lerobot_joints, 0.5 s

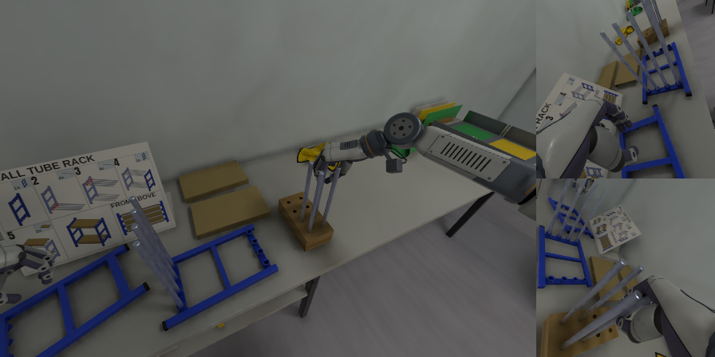R joints 82 52 -81 90 117 -53 -48, 592 -159 227, 11 19 -97, 26 94 22, 4, tips 15 38 123, 24 57 125, 6 56 125, -10 40 60, -21 40 54. L joints -46 52 66 125 95 -83 -31, 308 455 205, 0 0 -100, -83 56 0, 30, tips 16 -24 124, 24 -70 126, 6 -70 125, -10 -40 66, -21 -39 60. Torso joints 663. Base. Camera 133 0 633, 75 0 -66, 0 -100 0
{"right_j1.pos": 81.6, "right_j2.pos": 51.7, "right_j3.pos": -81.0, "right_j4.pos": 90.1, "right_j5.pos": 116.8, "right_j6.pos": -52.6, "right_j7.pos": -47.9, "right_grip.pos": 4, "right_thumb_x.pos": 15.1, "right_thumb_y.pos": 37.8, "right_thumb_z.pos": 123.4, "right_index_x.pos": 23.7, "right_index_y.pos": 57.0, "right_index_z.pos": 125.0, "right_middle_x.pos": 6.2, "right_middle_y.pos": 55.9, "right_middle_z.pos": 124.8, "right_ring_x.pos": -9.9, "right_ring_y.pos": 40.1, "right_ring_z.pos": 59.6, "right_little_x.pos": -21.3, "right_little_y.pos": 39.5, "right_little_z.pos": 53.5, "left_j1.pos": -45.7, "left_j2.pos": 52.4, "left_j3.pos": 65.5, "left_j4.pos": 124.9, "left_j5.pos": 95.1, "left_j6.pos": -83.0, "left_j7.pos": -30.9, "left_grip.pos": 32, "left_thumb_x.pos": 15.6, "left_thumb_y.pos": -24.4, "left_thumb_z.pos": 124.1, "left_index_x.pos": 23.6, "left_index_y.pos": -69.6, "left_index_z.pos": 125.6, "left_middle_x.pos": 6.2, "left_middle_y.pos": -69.7, "left_middle_z.pos": 125.0, "left_ring_x.pos": -10.0, "left_ring_y.pos": -40.2, "left_ring_z.pos": 65.9, "left_little_x.pos": -21.4, "left_little_y.pos": -39.3, "left_little_z.pos": 59.7, "t1.pos": 663.5, "forward.pos": 0.0, "left.pos": 0.0, "turn_left.pos": 0.0}

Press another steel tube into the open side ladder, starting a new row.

{"right_j1.pos": 93.1, "right_j2.pos": 48.5, "right_j3.pos": -79.6, "right_j4.pos": 86.0, "right_j5.pos": 120.5, "right_j6.pos": -62.0, "right_j7.pos": -42.6, "right_grip.pos": 0, "right_thumb_x.pos": 15.2, "right_thumb_y.pos": 42.8, "right_thumb_z.pos": 122.4, "right_index_x.pos": 22.7, "right_index_y.pos": 54.0, "right_index_z.pos": 124.0, "right_middle_x.pos": 6.2, "right_middle_y.pos": 53.9, "right_middle_z.pos": 123.8, "right_ring_x.pos": -9.8, "right_ring_y.pos": 42.9, "right_ring_z.pos": 56.2, "right_little_x.pos": -21.3, "right_little_y.pos": 40.5, "right_little_z.pos": 51.5, "left_j1.pos": -45.6, "left_j2.pos": 52.8, "left_j3.pos": 66.0, "left_j4.pos": 124.8, "left_j5.pos": 95.5, "left_j6.pos": -83.4, "left_j7.pos": -30.4, "left_grip.pos": 32, "left_thumb_x.pos": 15.5, "left_thumb_y.pos": -24.5, "left_thumb_z.pos": 124.1, "left_index_x.pos": 23.6, "left_index_y.pos": -69.6, "left_index_z.pos": 125.6, "left_middle_x.pos": 6.2, "left_middle_y.pos": -70.2, "left_middle_z.pos": 124.9, "left_ring_x.pos": -10.0, "left_ring_y.pos": -40.2, "left_ring_z.pos": 65.9, "left_little_x.pos": -21.2, "left_little_y.pos": -39.3, "left_little_z.pos": 59.8, "t1.pos": 659.0, "forward.pos": 0.0, "left.pos": 0.0, "turn_left.pos": 0.0}
